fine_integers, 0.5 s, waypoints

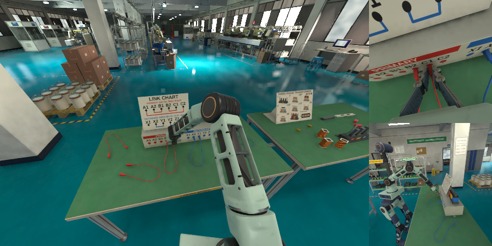R 654 291 67, 54 16 -83, 29 -96 0, 12. Base. Camera 6 143 751, 79 7 -61, 9 -100 0
65363,29103,6707,-28896,-4207,-8915,1180,0,0,0

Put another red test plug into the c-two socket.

65264,29092,6763,-28885,-4201,-8946,2787,12,5,0
